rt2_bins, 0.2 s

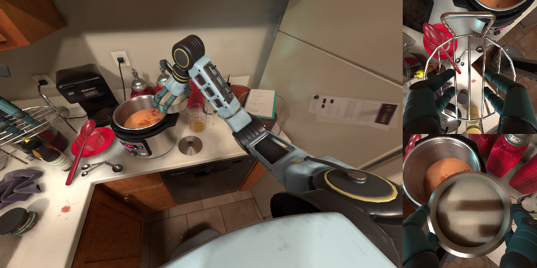R 591 -123 292, 42 20 -88, 43 -90 0, 112, tips 19 -73 125, 19 74 126, -19 67 129, -19 -65 130. L 577 308 352, 8 -11 -99, -82 -57 0, 50, tips 18 32 131, 19 -34 131, -19 -32 131, -19 31 131. Base. Head -25 49. Camera 127 -33 617, 59 -27 -76, -42 -91 0

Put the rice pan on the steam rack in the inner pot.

0 127 131 129 128 128 128 0 128 128 128 128 128 128 128 128 128 128 128 128 127 131 127 128 128 128 175 128 128 128 128 128 128 128 128 128 128 128 128 131 123 118 128 128
